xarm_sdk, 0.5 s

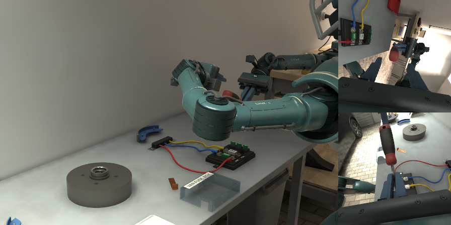R 397 -52 210, -1 84 -54, 100 0 -1, 6. L 398 118 286, 0 -91 -42, -1 -42 91, 60. Base. Camera -286 1294 652, 57 -76 -31, -80 -60 2
right.set_servo_cartesian([397.1, -51.9, 209.9, -179.2, -57.6, 89.5])
right.set_gripper_position(48)
left.set_servo_cartesian([397.8, 118.1, 285.8, 115.1, -0.3, 0.0])
left.set_gripper_position(465)
base.move(0.0, 0.0, 0.0)

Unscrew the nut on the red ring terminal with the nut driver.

right.set_servo_cartesian([397.1, -52.1, 210.1, -179.2, -57.7, 89.5])
right.set_gripper_position(0)
left.set_servo_cartesian([396.1, 91.3, 271.2, 114.4, -0.6, 0.0])
base.move(0.0, 0.1, 0.0)
